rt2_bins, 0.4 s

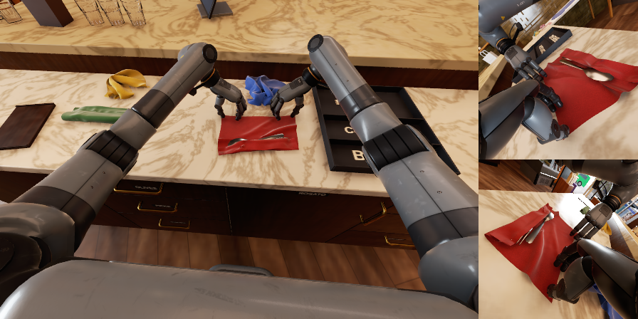R 669 -121 17, -1 -2 -100, -17 99 -2, 37, tips 17 20 123, 26 74 124, 6 74 125, -15 74 121. L 649 83 18, 1 1 -100, -2 100 1, 37, tips 17 -20 123, 26 -74 125, 6 -74 124, -15 -74 121. Base. Head 5 56. Camera 122 6 510, 56 5 -83, 8 -100 0

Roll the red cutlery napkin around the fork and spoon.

0 128 128 123 128 128 128 157 128 128 128 128 128 128 128 128 128 128 128 128 128 128 122 128 128 128 156 128 128 128 128 128 128 128 128 128 128 128 128 128 128 128 128 128
